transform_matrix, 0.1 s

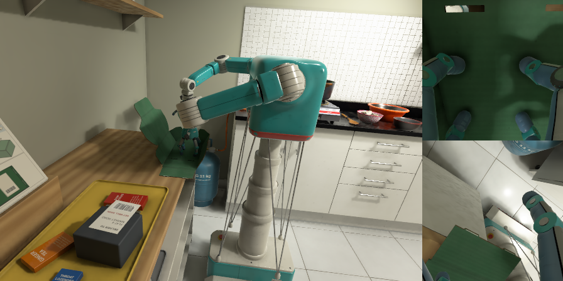R 453 -318 880, -3 -17 -98, -99 15 0, 126, tips 0 -99 105, 48 0 130, 0 98 107, -83 0 119. L 384 8 815, 0 0 -100, 69 73 0, 73, tips 0 43 124, 44 0 123, 0 -43 123, -45 0 123. Base. Camera 201 1055 1303, 7 -93 -37, -99 -10 7
right matrix: -0.142 -0.989 -0.030 0.453 -0.974 0.145 -0.173 -0.318 0.175 0.005 -0.984 0.880; gripper: 0.126; thumb: 0.000 -0.099 0.105; index: 0.048 0.000 0.130; middle: 0.000 0.098 0.107; ring: -0.083 0.000 0.119
left matrix: -0.725 0.688 0.001 0.384 0.688 0.725 0.000 0.008 -0.001 0.001 -1.000 0.815; gripper: 0.073; thumb: 0.000 0.043 0.124; index: 0.044 0.000 0.123; middle: 0.000 -0.043 0.123; ring: -0.045 0.000 0.123
base: 0.000 0.000 0.000

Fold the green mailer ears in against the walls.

right matrix: -0.124 -0.992 -0.036 0.453 -0.982 0.128 -0.141 -0.314 0.144 0.018 -0.989 0.880; thumb: 0.000 -0.099 0.104; index: 0.043 0.000 0.130; middle: 0.000 0.101 0.104; ring: -0.087 0.000 0.116
left matrix: -0.728 0.685 0.000 0.382 0.685 0.728 0.006 0.010 0.004 0.005 -1.000 0.804; gripper: 0.078; index: 0.043 0.000 0.124; middle: 0.000 -0.048 0.124; ring: -0.042 0.000 0.124
base: 0.000 0.000 0.001
